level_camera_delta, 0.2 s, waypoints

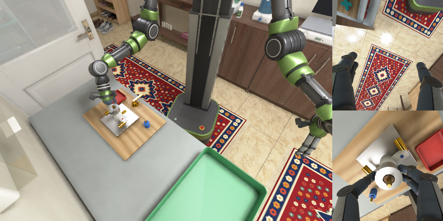R -326 698 540, -1 100 1, -23 -1 97, 45, tips 0 -31 144, 12 30 146, -12 32 147. L 567 688 328, 0 100 0, 41 0 91, 126, tips 0 75 145, 12 -74 147, -12 -74 147. Base. Camera 828, -4 80 60, 100 5 0

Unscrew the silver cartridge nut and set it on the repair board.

R501496500499427499485t500524492i500481495m500477494 L500500501500500500500
